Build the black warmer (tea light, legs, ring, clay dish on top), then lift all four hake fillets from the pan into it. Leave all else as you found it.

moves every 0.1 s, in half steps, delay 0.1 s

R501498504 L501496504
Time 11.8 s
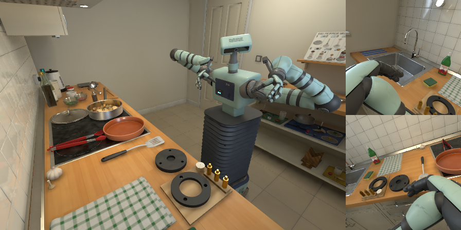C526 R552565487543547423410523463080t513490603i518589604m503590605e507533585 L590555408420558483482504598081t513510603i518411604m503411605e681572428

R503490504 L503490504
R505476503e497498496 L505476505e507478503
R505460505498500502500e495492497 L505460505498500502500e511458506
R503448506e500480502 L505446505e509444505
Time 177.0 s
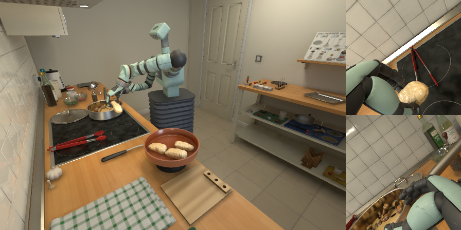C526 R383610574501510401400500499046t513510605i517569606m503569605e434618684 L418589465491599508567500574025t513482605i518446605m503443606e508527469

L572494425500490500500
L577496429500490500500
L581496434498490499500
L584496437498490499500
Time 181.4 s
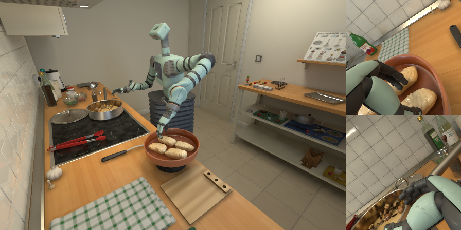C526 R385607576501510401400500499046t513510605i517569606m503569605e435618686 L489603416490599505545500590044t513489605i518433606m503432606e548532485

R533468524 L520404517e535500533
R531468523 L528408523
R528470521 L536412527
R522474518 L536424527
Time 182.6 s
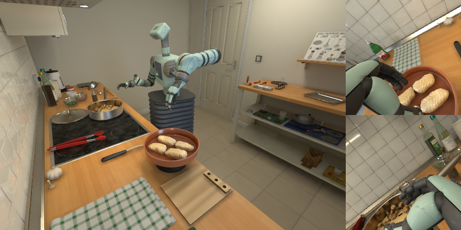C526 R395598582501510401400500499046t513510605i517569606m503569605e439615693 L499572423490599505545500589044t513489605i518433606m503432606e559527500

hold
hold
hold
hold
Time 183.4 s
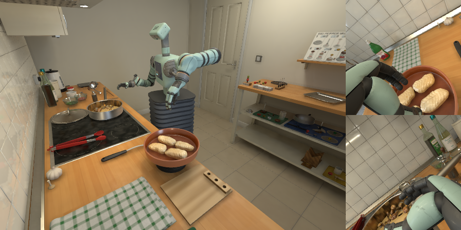C526 R395598582501510401400500499046t513510605i517569606m503569605e439615693 L500572423490599505545500589044t513489605i518433606m503432606e559527500

hold
hold
hold
hold
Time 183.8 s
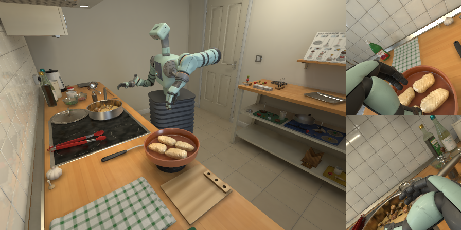C526 R395598582501510401400500499046t513510605i517569606m503569605e439615693 L500572423490599505545500589044t513489605i518433606m503432606e559527500

done
